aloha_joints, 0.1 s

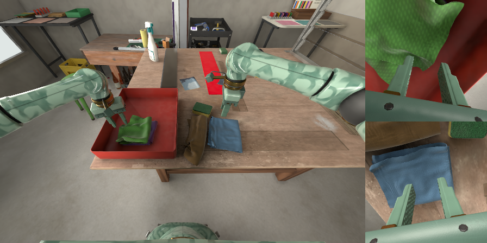R joints 97 34 -85 88 123 -113 11, 559 -174 122, -1 0 -100, 99 -17 -1, 34. L joints 85 50 -80 92 115 -105 -86, 541 287 59, -2 -5 -100, -34 94 -4, 37. Torso joints 246. Base. Head 0 50. Camera 183 0 496, 64 0 -77, 0 -100 0
[1.482, 0.875, -1.389, 1.603, 2.003, -1.830, -1.502, 0.34, 1.690, 0.587, -1.484, 1.537, 2.152, -1.972, 0.189, 0.31, 0.246, 0.000, 0.000, 0.000, 0.002, 0.873]

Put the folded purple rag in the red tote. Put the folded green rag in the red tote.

[1.508, 0.855, -1.418, 1.575, 2.027, -1.850, -1.346, 0.36, 1.690, 0.587, -1.484, 1.537, 2.152, -1.972, 0.189, 0.31, 0.246, 0.000, 0.000, 0.000, 0.003, 0.873]
